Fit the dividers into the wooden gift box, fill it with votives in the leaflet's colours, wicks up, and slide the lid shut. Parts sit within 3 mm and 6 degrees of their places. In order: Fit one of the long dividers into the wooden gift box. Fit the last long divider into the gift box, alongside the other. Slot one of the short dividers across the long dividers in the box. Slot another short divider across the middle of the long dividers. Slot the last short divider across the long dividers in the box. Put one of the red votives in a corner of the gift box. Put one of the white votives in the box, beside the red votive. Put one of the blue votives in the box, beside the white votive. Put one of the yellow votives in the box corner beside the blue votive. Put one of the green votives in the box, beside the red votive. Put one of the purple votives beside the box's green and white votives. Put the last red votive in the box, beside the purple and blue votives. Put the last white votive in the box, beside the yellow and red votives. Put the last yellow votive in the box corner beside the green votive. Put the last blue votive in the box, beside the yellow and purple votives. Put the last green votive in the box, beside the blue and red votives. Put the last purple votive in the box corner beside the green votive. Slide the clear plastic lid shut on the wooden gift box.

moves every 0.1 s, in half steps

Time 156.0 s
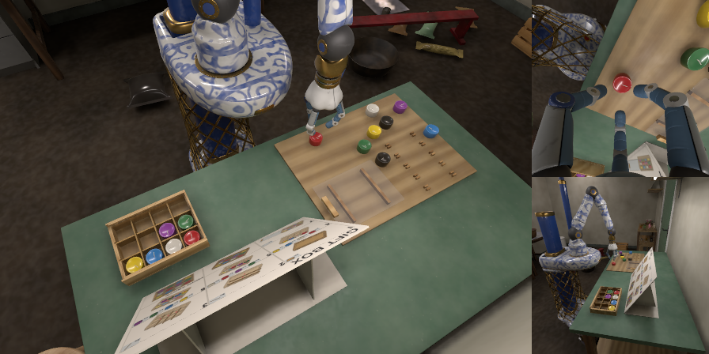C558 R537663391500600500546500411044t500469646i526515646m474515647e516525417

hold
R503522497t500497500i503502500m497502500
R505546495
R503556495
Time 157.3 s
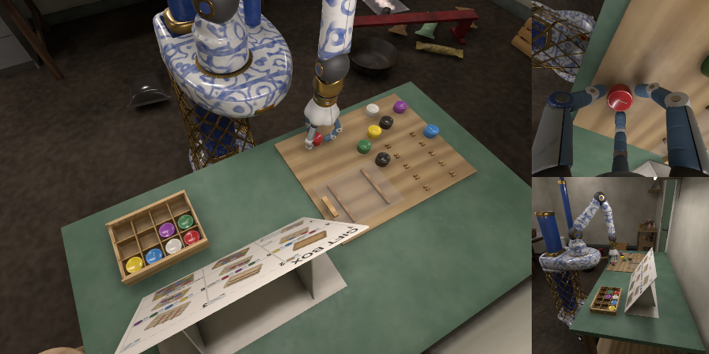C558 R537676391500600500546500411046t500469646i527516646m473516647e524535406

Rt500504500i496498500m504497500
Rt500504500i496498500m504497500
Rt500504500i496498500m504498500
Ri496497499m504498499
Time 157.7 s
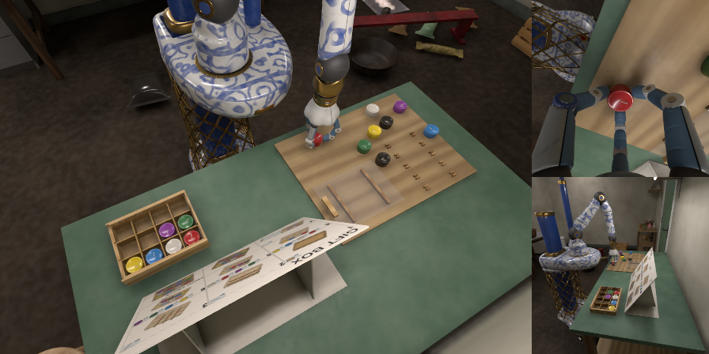C558 R537676391500600500546500411037t500473646i523514646m477513647e524535406

Rt500511496i486491494m515492494
R500498500t500519491i477486487m524486486
R500488500t500520491i476486487m524486486
R498474499t500517493i479488489m520488489
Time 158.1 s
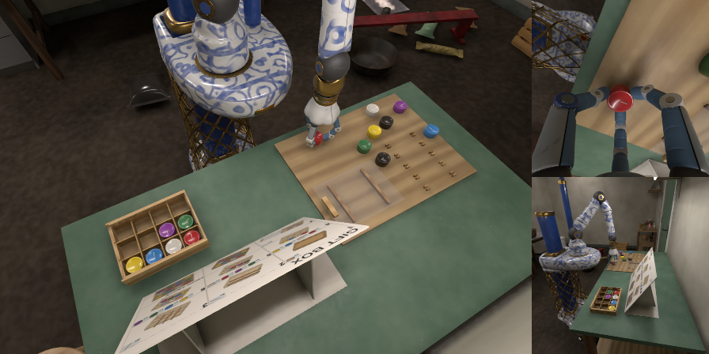C558 R537675391500600500546500411032t500475646i521512646m480512645e524534407

R489460491t500515493i481489490m518489490
R476454480t500510497i487493495m512493495
R452460461t500510496i487493494m512492494
R433470444t500512495i485492493m514491493
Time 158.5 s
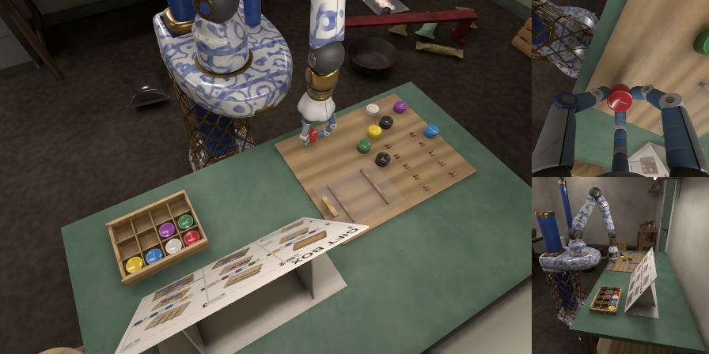C558 R530666384500600500546500411033t500475646i521512646m479512646e516527409

R422480435t500513494i484491492m515490492
R419484433t500514494
R419488433
R417492434i484490492m516490492
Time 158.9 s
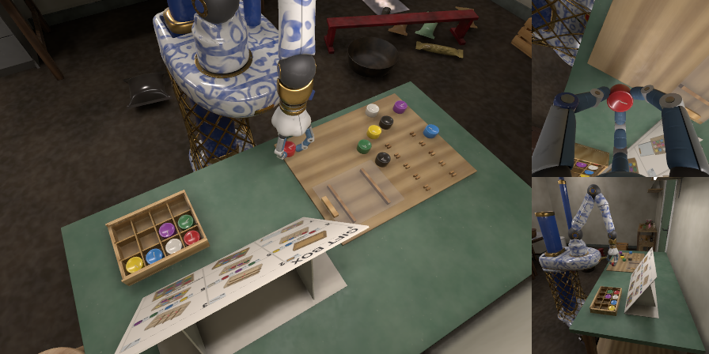C558 R513663370501600501546500411032t500475646i521512646m479512646e505525400

R417494434
R417494434
R416496436
R414496437
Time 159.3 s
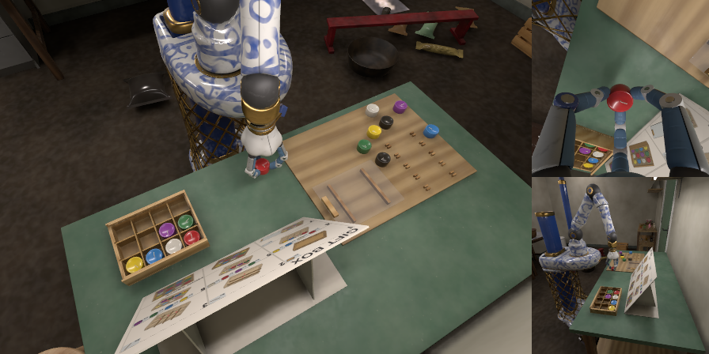C558 R496662355501600501546500411032t500475646i521512646m479512646e495525391

R413496439e466510466
R413498439t500511496i486492494m513492494
R413498441t500510497i488493495m511493495
R411498442t500509496i489493495m510493495
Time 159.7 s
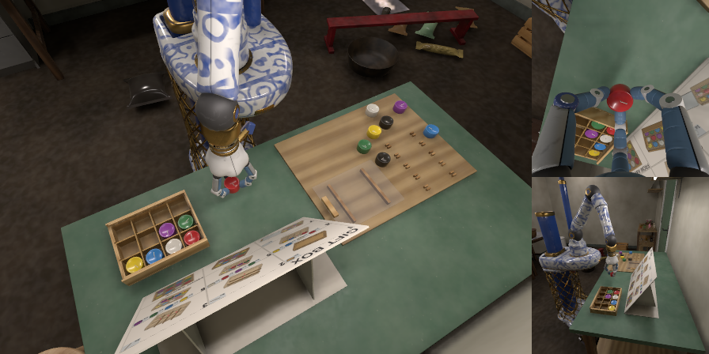C558 R477661342501600501546500411033t500475646i521512646m479512646e487528383

R412500444t500509496
R412500444t500510496m511493495
R410500446
R406500447t500512496i487492494m513492494
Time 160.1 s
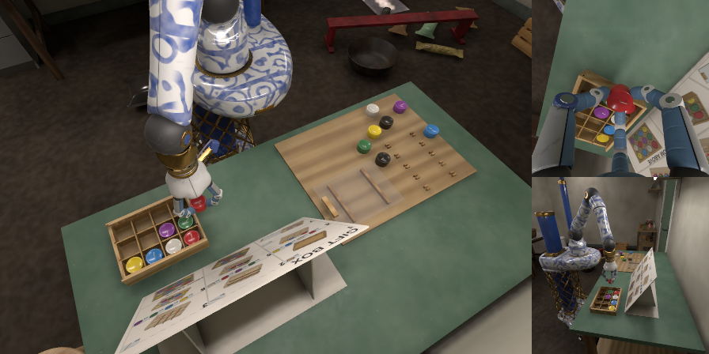C558 R458662329501600501546500411033t500475646i521512646m479511646e477533375

R409502448t500511496i488492494m512492494
R409502448499500502500
R416504453i487492494m513492494
R424506459t500513495i486491493m514491493
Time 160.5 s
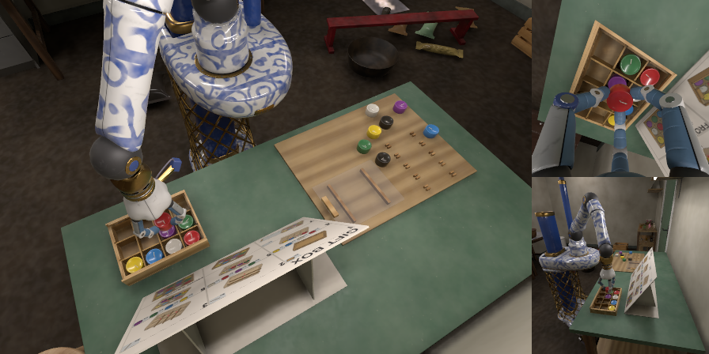C558 R440663318501600500546500411033t500475646i521512646m479511646e467539368

R439508467t500514494i484490492m516490492e473530476
R453510474t500515494i483489492m517490492e480526481
R473510485t500510496i489493495m511493495e486518487
R486508494e492510494
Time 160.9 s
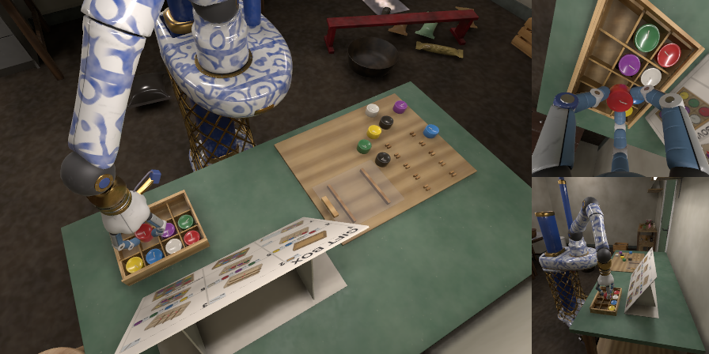C558 R431665313501600500546500411033t500475646i521512646m479511646e462545364

R495504497
Rt500511496i489492495
hold
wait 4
R501500502
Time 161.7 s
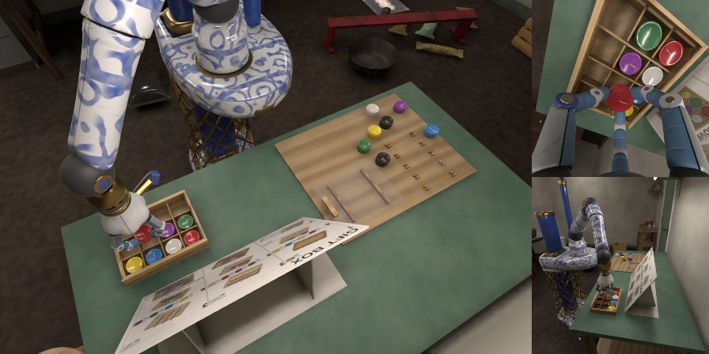C558 R431665313500600500546500411033t500475646i521512646m479511646e462546363

Rt500510496i490493495m510493495
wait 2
R497508503
R493518506499500498500
R495530505
